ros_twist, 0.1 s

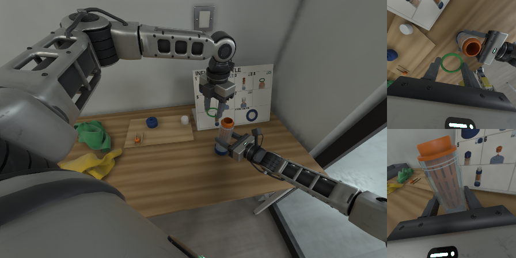R 512 127 897, 32 92 -21, 94 -33 0, 56. L 490 178 1032, 0 -1 -100, -34 -94 1, 50. Base. Head 30 47. Camera 109 40 1358, 59 34 -73, 50 -86 0

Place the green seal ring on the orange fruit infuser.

right_twist: {linear: {x: 0.000, y: 0.000, z: 0.000}, angular: {x: 0.00, y: 0.00, z: 0.00}}
right_gripper: {position: 0.046}
left_twist: {linear: {x: 0.052, y: -0.148, z: 0.010}, angular: {x: 0.03, y: -0.03, z: 0.06}}
left_gripper: {position: 0.040}
cmd_vel: {linear: {x: 0.000, y: 0.000}, angular: {z: 0.00}}
head: {pan: 0.00, tilt: 0.00}
